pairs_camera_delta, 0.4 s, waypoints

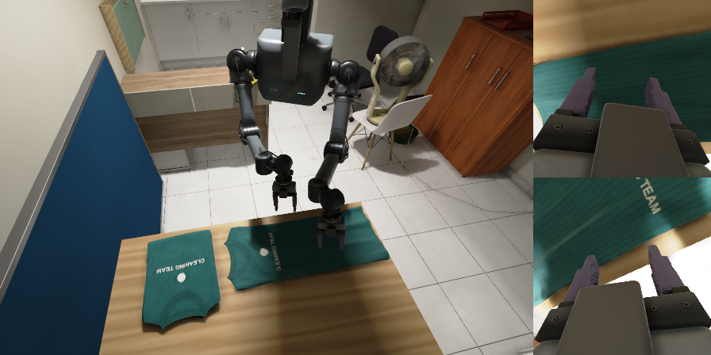R 83 132 1120, 9 88 47, -98 -1 21, 69. L 251 262 1003, 9 88 47, -98 -1 22, 69. Base. Camera 1838, 1 -67 -75

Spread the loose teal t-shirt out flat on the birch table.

R: position x=+83 y=+14 z=-2 rotation rx=+5.7 ry=-20.2 rz=-8.8 | L: position x=-44 y=+34 z=-19 rotation rx=+5.9 ry=-20.6 rz=-8.5 | base forward=+0 left=+0 turn_left=+0.0
